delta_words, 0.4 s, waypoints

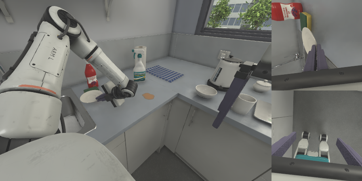R 226 188 112, 0 100 0, 65 0 -76, 128. L -216 395 517, -73 53 42, 46 85 -26, 3. Camera 460, 0 55 84, 100 0 0

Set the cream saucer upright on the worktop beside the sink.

R right 0 L up 7 tipaway 0 close 3
